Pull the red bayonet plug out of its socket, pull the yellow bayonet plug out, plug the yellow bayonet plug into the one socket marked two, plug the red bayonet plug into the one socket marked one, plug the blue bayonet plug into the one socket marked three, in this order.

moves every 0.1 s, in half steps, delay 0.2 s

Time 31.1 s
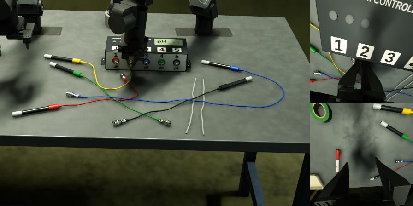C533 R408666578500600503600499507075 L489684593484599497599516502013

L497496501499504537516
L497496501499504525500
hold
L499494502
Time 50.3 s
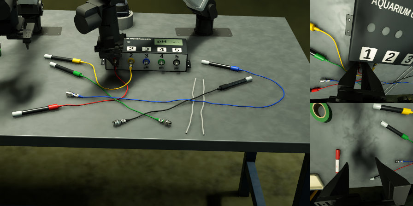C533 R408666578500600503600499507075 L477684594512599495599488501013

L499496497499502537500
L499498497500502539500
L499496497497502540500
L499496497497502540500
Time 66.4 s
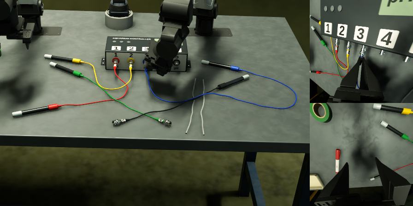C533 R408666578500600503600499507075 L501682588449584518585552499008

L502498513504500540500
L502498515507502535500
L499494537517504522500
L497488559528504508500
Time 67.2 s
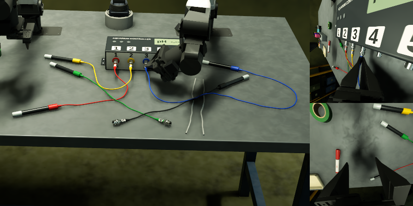C533 R408666578500600503600499507075 L500682590425563520563577498008

L499472611563504491500
L500472609
hold
hold
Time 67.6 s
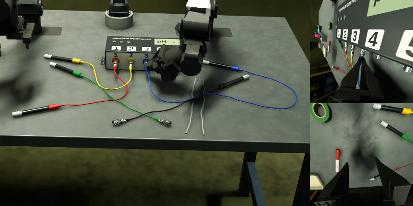C533 R408666578500600503600499507075 L500682591424562521563577499008

L499476591551504493500
L501478573541504494500
L500482554530504497500
L500484535518502497500
L499488518507502500500
L501492503497500501516
L500492500495500501500
L496492502497502501500
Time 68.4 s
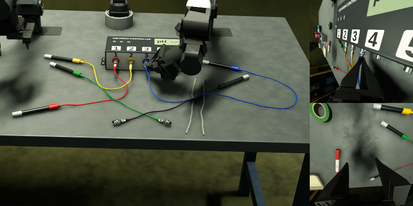C533 R408666578500600503600499507075 L501682590424562519563578497009

hold
L500494500499500497500
L500496500497498486500
L499496502494496471500
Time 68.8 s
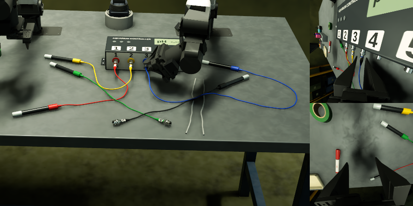C533 R408666578500600503600499507075 L500682590424562519563578496024

L497496505492494463500
L499498506491494460500
L501500505491496460500
L501498505491496460500
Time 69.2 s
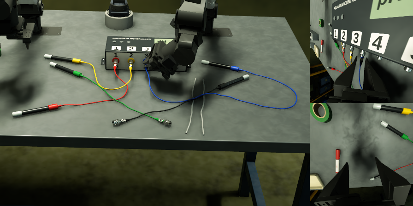C533 R408666578500600503600499507075 L500682591437576515577564496024

L500496504491496460500
L499496502490494462500
L497498501490496459500
L498500503491496460500
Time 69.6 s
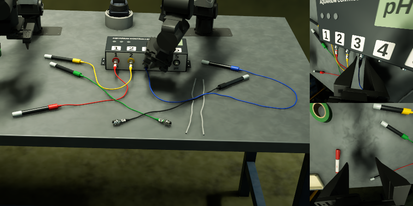C533 R408666578500600503600499507075 L500683592460591510591540496024

L497500505491496460500
L499504506493494461500
L500506507494496459500
L500506507492496458500
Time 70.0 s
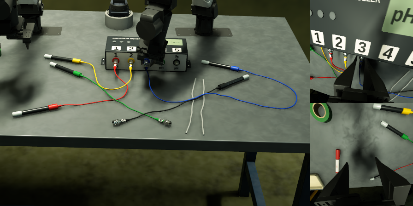C533 R408666578500600503600499507075 L500683593486599503599514497024

L500504507491496460500
L500502504492496463477
L499502502497498475500
hold
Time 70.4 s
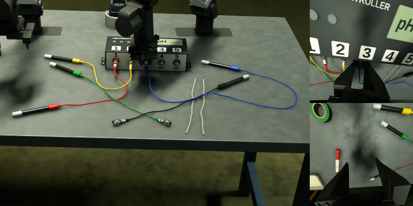C533 R408666578500600503600499507075 L500684595513599498599487500024

hold
L496502500499500502500
L497500498498500515500
L499498497497500528500
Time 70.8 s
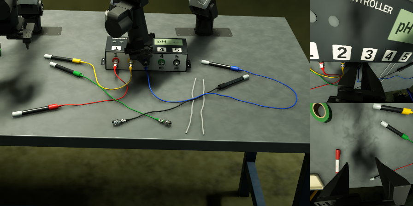C533 R408666578500600503600499507075 L500684595521598497598479501013

L498498499499500537500
L497498498499500537500
L497498498499502537500
L498498499498502538500
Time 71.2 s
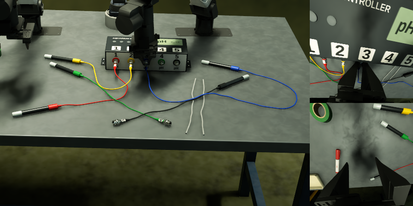C533 R408666578500600503600499507075 L500683594500600496600500501013

L498498499498502538500
L498498499497502536500
L497498498497502536500
L497498498498502534516
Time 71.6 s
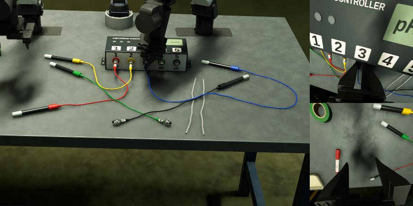C533 R408666578500600503600499507075 L500683594476597496597524500013

L498498499497502524500
L498498499
hold
L498496499498500499500
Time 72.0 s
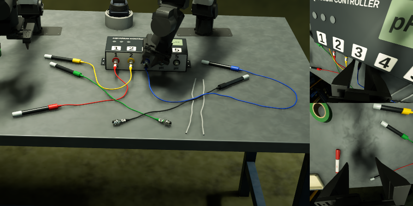C533 R408666578500600503600499507075 L500684594461592496592539499029

L497498501501500487500
L498500503502500473500
L495502501502500466500
L497504501501500463500
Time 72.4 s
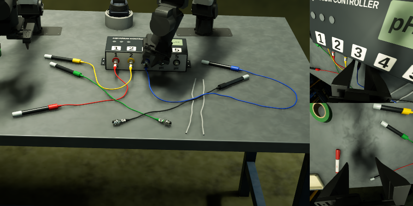C533 R408666578500600503600499507075 L500684595469595496595531500029

L502504501501498463500
L502502501501498463500
L502502501501498463500
L500502500501500463500
